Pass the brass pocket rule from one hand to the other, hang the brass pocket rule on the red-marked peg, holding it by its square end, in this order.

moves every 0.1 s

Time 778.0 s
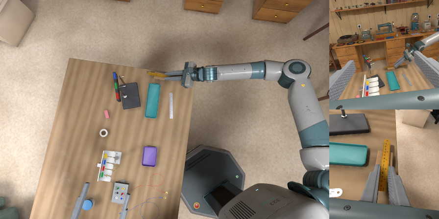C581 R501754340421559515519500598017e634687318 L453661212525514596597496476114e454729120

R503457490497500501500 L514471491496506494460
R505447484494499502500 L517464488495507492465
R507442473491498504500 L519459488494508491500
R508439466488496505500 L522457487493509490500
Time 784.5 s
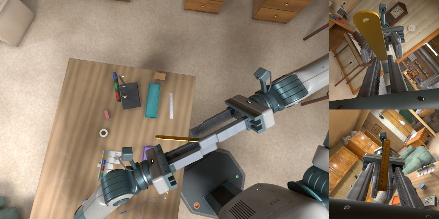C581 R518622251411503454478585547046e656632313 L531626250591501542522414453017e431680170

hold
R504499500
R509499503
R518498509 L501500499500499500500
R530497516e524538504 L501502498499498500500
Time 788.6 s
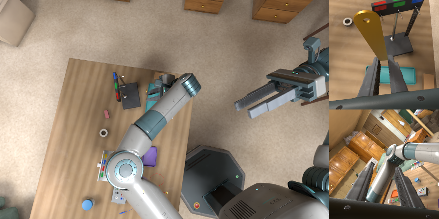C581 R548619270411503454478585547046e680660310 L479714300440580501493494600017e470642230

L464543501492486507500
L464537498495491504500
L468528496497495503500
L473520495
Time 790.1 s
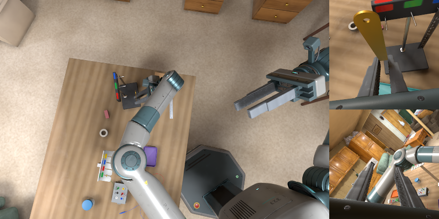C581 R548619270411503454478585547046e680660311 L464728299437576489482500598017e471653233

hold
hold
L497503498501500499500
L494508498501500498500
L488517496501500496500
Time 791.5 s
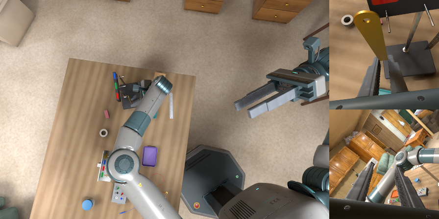C581 R548619270411503454478585547046e680660311 L457739298442581490482500598017e465658229

L500502500500500499500
L500506502
L501513505500500498500
L501519507501500497500
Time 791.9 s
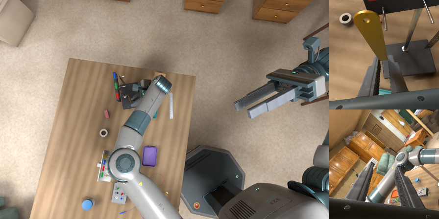C581 R548619270411503454478585547046e680660311 L457742299444582489482500598017e466660230

L501522508501501496500
L499522508
L498516505501501497500
L496511502
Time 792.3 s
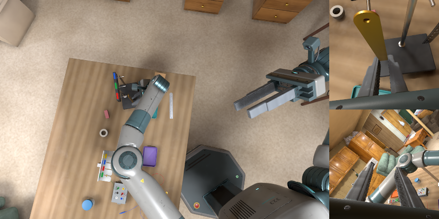C581 R548619270411503454478585547046e680660311 L457748302446584490483501599017e467664231

L495505500
L494502499
L493500498
L493500497
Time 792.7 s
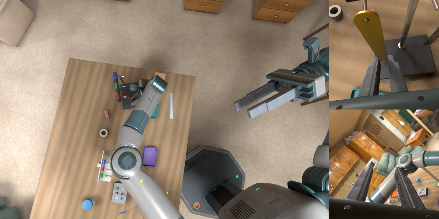C581 R548619270411503454478585547046e680660311 L455750302447584491483500599017e467665231

L493500497
L494500498
L496499498
hold
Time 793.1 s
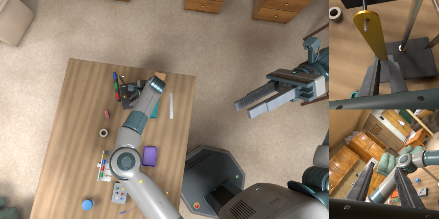C581 R548619270411503454478585547046e680660311 L454750301447584491483500599017e466666230

hold
hold
L497500498
L495500498
L492501497
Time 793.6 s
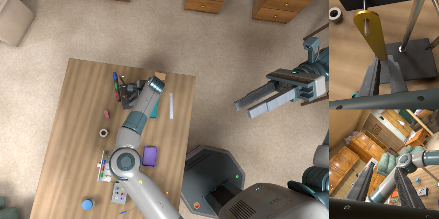C581 R548619270411503454478585547046e680660311 L453750301447584491483500599017e465666230

L492501497500499500521
hold
hold
hold
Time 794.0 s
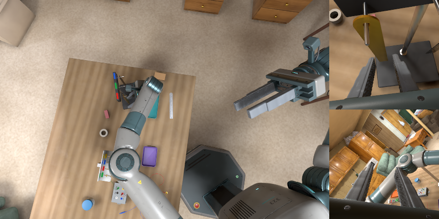C581 R548619270411503454478585547046e680660311 L451750301447584490482500598038e465666229

hold
L503498499
L507497500
L517494502
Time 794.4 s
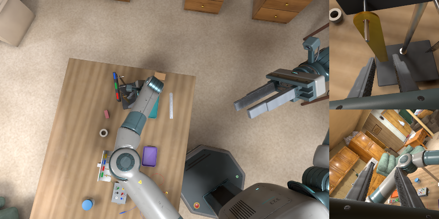C581 R548619270411503454478585547046e680660311 L452750301447584490482500598038e465666229

L526490503
L538483505
L545476506
L547471506
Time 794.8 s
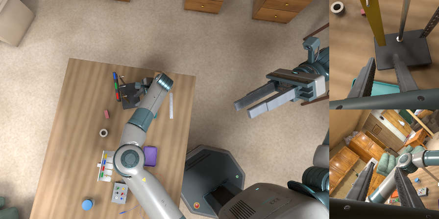C581 R548619270411503454478585547046e680660311 L464745303447584490482500598038e469664233

L544469505
L535474503500500500500
L525480502
L514488501
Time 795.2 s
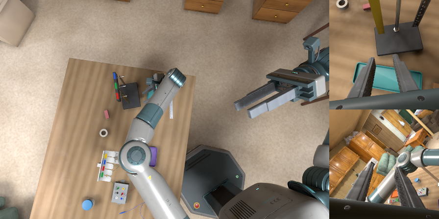C581 R548619270411503454478585547046e680660311 L474737305447584491482500598038e474659236

hold
hold
hold
hold
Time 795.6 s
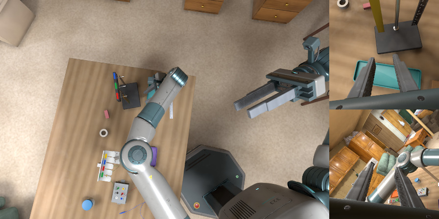C581 R548619270411503454478585547046e680660311 L476737305447584490482500598038e475659237

hold
hold
hold
hold
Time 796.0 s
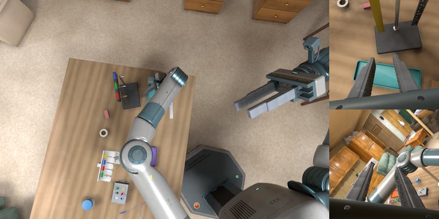C581 R548619270411503454478585547046e680660311 L476736305447584490482500598038e475659237

hold
hold
hold
hold
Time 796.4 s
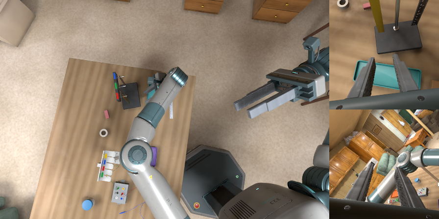C581 R548619270411503454478585547046e680660311 L476736305447584490482500598038e475659237

done
